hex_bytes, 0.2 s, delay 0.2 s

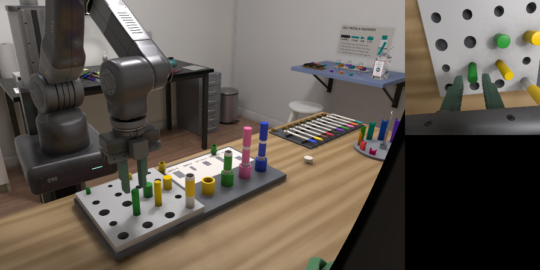R -139 354 577, 0 100 1, 79 -1 62, 27. Camera 464, 0 39 92, 100 -1 0

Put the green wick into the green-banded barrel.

8068057FF800800800C07
